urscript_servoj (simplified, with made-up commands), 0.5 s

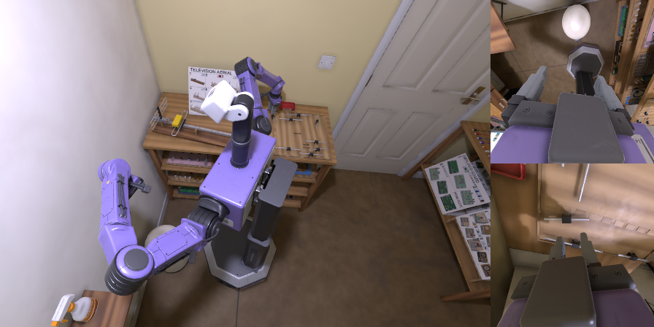R joints 128 42 -72 95 73 -57 30, 126 -699 95, 0 1 -100, -72 70 0, 32. L joints 170 53 27 126 -24 -94 73, 380 251 323, 0 0 -100, 0 -100 0, 94. Torso joints 785. Base. Camera -140 479 1233, 18 -53 -83, -91 -41 6
right: servoj([2.2260, 0.7303, -1.2618, 1.6542, 1.2698, -0.9940, 0.5273])
right: rq_move(167)
left: servoj([2.9631, 0.9271, 0.4712, 2.2077, -0.4214, -1.6481, 1.2808])
left: rq_move(0)
set_torso([0.785])
set_base([0.000, 0.000, 0.0000])

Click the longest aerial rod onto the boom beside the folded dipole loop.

right: servoj([2.2503, 1.2278, -1.4496, 1.0822, 1.2832, -1.2245, 0.8345])
right: rq_move(175)
left: servoj([2.9630, 0.9259, 0.4714, 2.2080, -0.4216, -1.6484, 1.2816])
set_base([0.000, 0.000, 0.0001])
